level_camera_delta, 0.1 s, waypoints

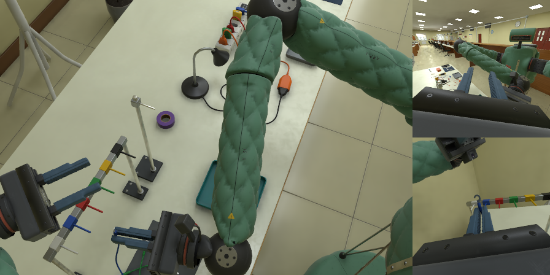R -165 746 234, -98 6 19, 19 -2 98, 5. L -196 595 286, 88 -3 47, 47 24 -85, 36. Camera 1079, 0 86 52, 100 0 0

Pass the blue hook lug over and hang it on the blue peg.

R486529489497514494499 L500500500500500500500
